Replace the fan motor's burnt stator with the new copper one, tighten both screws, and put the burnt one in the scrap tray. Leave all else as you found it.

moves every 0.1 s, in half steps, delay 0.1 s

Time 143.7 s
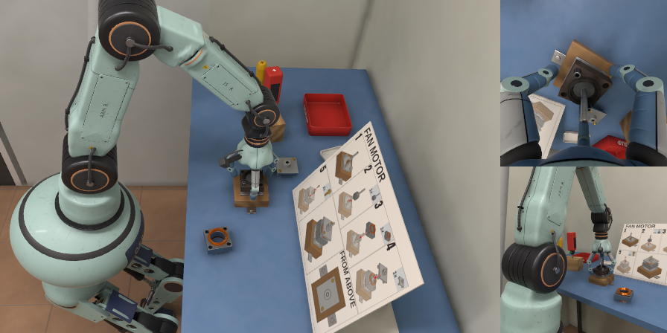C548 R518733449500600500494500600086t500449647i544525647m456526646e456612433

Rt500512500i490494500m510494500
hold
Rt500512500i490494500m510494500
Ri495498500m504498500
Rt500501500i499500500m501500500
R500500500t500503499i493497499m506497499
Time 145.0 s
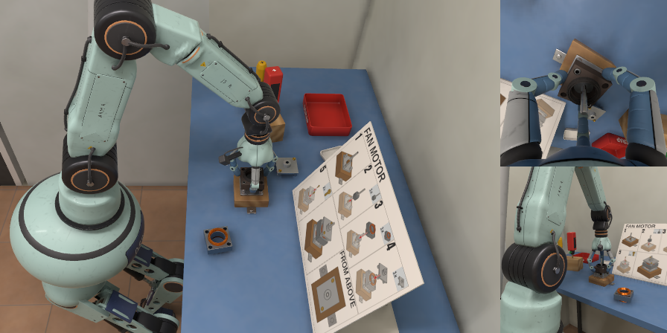C548 R517728449500600500494500600061t500465646i535519646m465519646e452611432

R501430502
R500434500
R500436500
R500452500
R500478500
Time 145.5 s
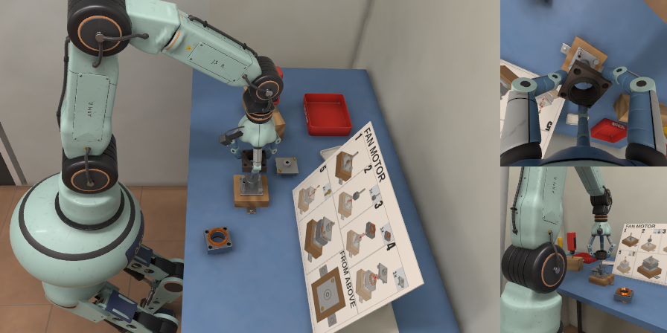C548 R517711449501600500494500600061t500465646i535519646m465519646e443608430

Ri479490494m521492494
hold
hold
hold
R489500529500498500500
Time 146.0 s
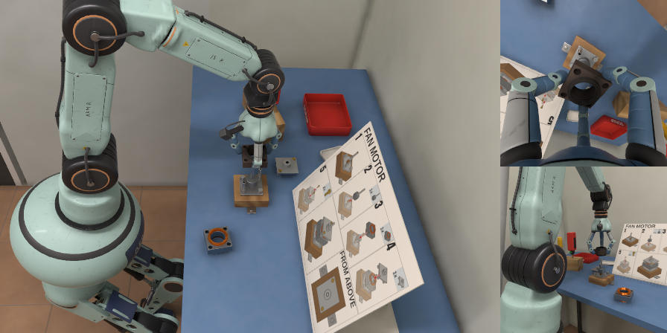C548 R518710449500600500494500600061t500465646i536519646m465519646e443608430

R475506562500494500500
R466516581500492500500
R463528590501490502500
R464542591501490502500
R466552586502490499500
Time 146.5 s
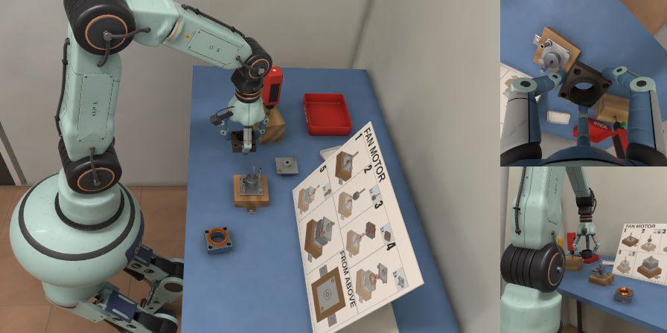C548 R509717471500600499487501599061t500465646i536519646m465519646e446609433

R465564580503490501500t500512497i478491494
R470572572503490501500
R479580556503492501500
R483582539502492499500
R490566519502494499500
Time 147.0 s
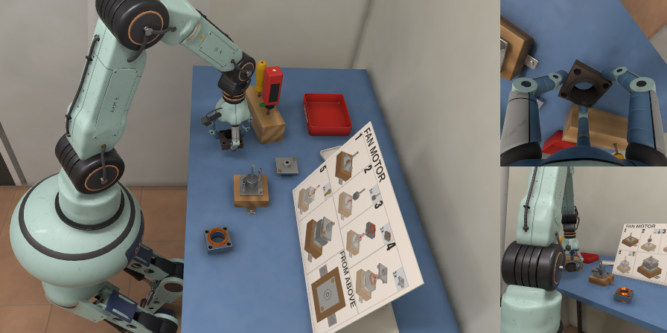C548 R503737488500600500478500598061t500465646i536520647m465519646e459614445

R496542505
R501518497
R502504499
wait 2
Rt500509498i483493496m516493496
Rt500503499i494498499m505498499
Rt500499500i501500500m499501500
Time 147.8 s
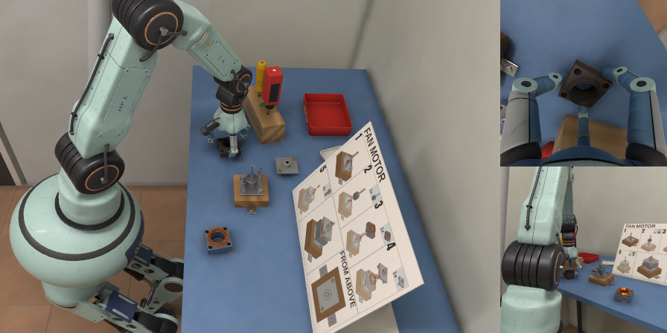C548 R502743489500600501477499597064t500464646i537520647m464520646e462616448

Rt500497500i503502500m497502500
Rt500495500i504502500m496502500
Rt500488500i507505500m492505500
Rm495504500
Rt500493501i502502500m498502501
R500494500t500494501i503502500m497502501
R500468500t500484500i512507500m487507500
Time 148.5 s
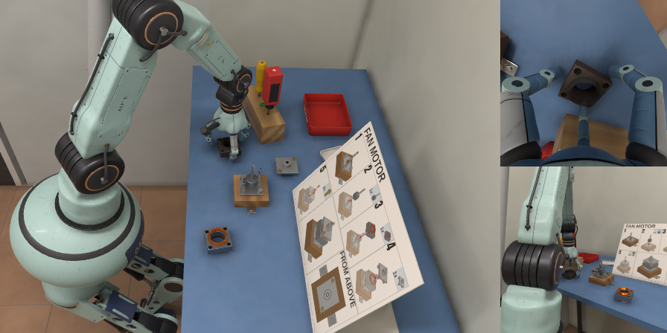C548 R502743489500600501477499597082t500452646i543525647m458525647e462616447

R498442497
R494432481
R491438459
R487454432m498501500
R483468409i501501500m499501500
